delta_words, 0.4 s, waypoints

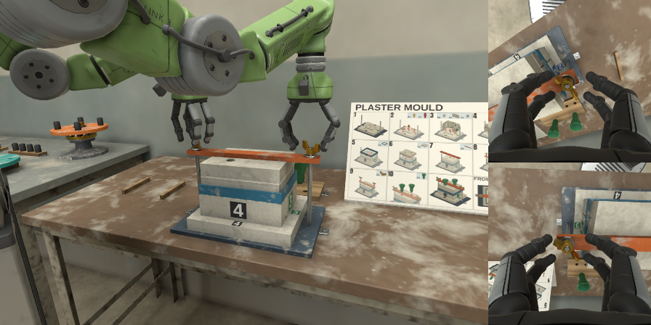R 135 155 641, 0 100 0, -95 0 32, 49, tips 18 -34 147, 18 32 147, -18 31 147, -18 -32 147. L -135 156 750, 0 100 0, -65 0 76, 50, tips 19 32 147, 18 -34 147, -18 -32 147, -18 32 147. Base. Camera 371, -1 29 96, 100 4 0

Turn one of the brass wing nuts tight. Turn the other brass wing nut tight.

R right 1 down 1 away 2 tipaway 0 close 1t500501500i500500500m500500500r500500500 L right 2 down 2 away 4 tipaway 0 close 1t500500500i500502499m500500500r500500500 B500500500
